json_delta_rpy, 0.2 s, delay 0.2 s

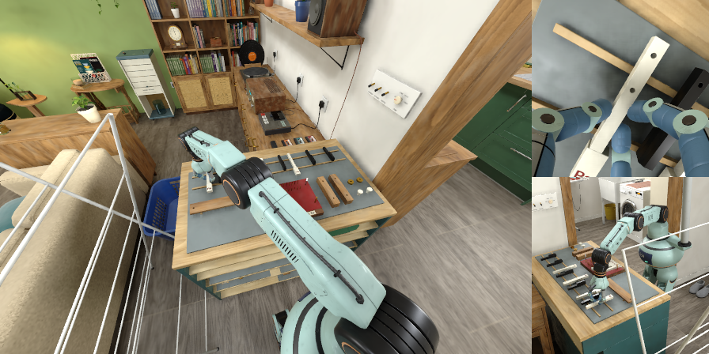R 663 320 40, 14 -1 -99, 1 -100 1, 16, tips 0 -17 147, 12 8 146, -13 9 145. Base. Head -14 49. Camera 45 191 687, 64 -16 -75, -25 -97 0

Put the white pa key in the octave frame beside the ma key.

{"arm": {"position": {"x": -13.7, "y": -24.7, "z": 26.7}, "grip": 0.00, "middle": {"middle_x": -1.3, "middle_y": -0.8, "middle_z": 0.5}}}
